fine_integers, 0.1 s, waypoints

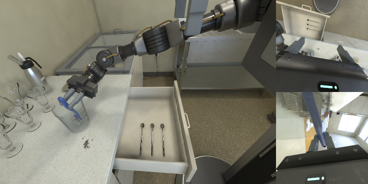R 754 -27 367, 22 97 -4, -92 19 -35, 24. L 387 8 626, 0 0 -100, 0 100 0, 110. Camera 443 273 678, 12 -75 -65, -99 -9 -8
75406,-2670,36667,-12547,11014,7603,2383,38723,790,62591,9,-31410,-8,11000

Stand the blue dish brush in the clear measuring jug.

75366,-2683,36675,-12623,11072,7562,5483,38692,778,62607,10,-31412,-5,11000
